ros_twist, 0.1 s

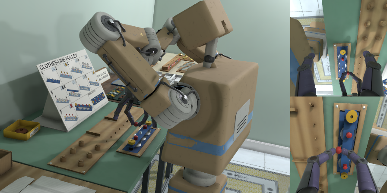R 310 -20 67, 0 -1 -100, -98 -19 0, 12, tips 0 -15 146, 0 14 147. L 229 138 151, 0 0 -100, 98 20 0, 126, tips 0 75 146, 0 -74 147. Base. Camera -325 1147 635, 44 -84 -32, -87 -49 9

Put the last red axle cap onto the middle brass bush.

right_twist: {linear: {x: -0.096, y: 0.044, z: -0.028}, angular: {x: 0.00, y: 0.00, z: 0.00}}
right_gripper: {position: 0.000}
right_thumb: {thumb_x: 0.000, thumb_y: 0.000, thumb_z: 0.000}
right_index: {index_x: 0.000, index_y: 0.000, index_z: 0.000}
left_twist: {linear: {x: 0.000, y: 0.000, z: 0.000}, angular: {x: 0.00, y: 0.00, z: 0.00}}
left_gripper: {position: 0.126}
left_thumb: {thumb_x: 0.000, thumb_y: 0.000, thumb_z: 0.000}
left_index: {index_x: 0.000, index_y: 0.000, index_z: 0.000}
cmd_vel: {linear: {x: 0.000, y: 0.000}, angular: {z: 0.00}}
